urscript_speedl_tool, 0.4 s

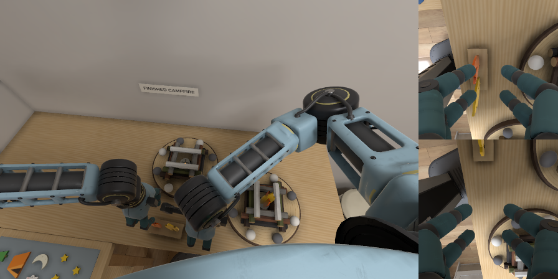R -14 542 86, 0 100 0, 20 0 98, 36, tips 19 -26 131, 19 26 131, -19 26 131, -19 -26 131. L -173 568 132, 0 100 0, 20 0 98, 29, tips 18 23 131, 19 -23 131, -19 -23 131, -19 23 131. Base. Camera 1463, 0 84 55, 100 0 0

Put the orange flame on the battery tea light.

speedl(in_tool([-0.040, 0.061, 0.065, -0.01, 0.01, -0.02]), a=5) # right
rq_move(173) # right
set_thumb([0.000, 0.000, 0.000]) # right
set_index([0.000, 0.000, 0.000]) # right
set_middle([0.000, 0.000, 0.000]) # right
set_ring([0.000, 0.000, 0.000]) # right
speedl(in_tool([-0.016, -0.039, 0.038, 0.00, 0.00, 0.00]), a=5) # left
rq_move(189) # left
set_thumb([0.000, 0.000, 0.000]) # left
set_index([0.000, 0.000, 0.000]) # left
set_middle([0.000, 0.000, 0.000]) # left
set_ring([0.000, 0.000, 0.000]) # left
set_base([0.000, 0.000, 0.000])
